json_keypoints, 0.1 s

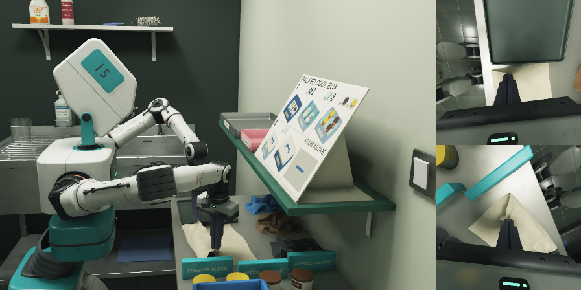R 470 -151 48, 0 14 -99, -74 66 9, 2. L 430 57 50, 0 0 -100, 99 13 0, 2. Base. Camera 280 -1344 673, 15 96 -24, 99 -15 1
{"right": {"points": [469.6, -168.4, 166.5, 478.1, -158.5, 46.7, 461.9, -144.1, 48.7]}, "left": {"points": [430.0, 57.0, 169.9, 440.9, 58.5, 49.9, 418.6, 55.7, 49.9]}, "base": [0.0, 0.0, 0.000]}

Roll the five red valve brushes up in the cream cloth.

{"right": {"points": [469.6, -168.4, 165.1, 477.4, -157.9, 45.4, 462.5, -144.7, 47.2]}, "left": {"points": [430.5, 56.8, 169.0, 442.2, 58.5, 49.0, 418.2, 55.4, 49.0]}}
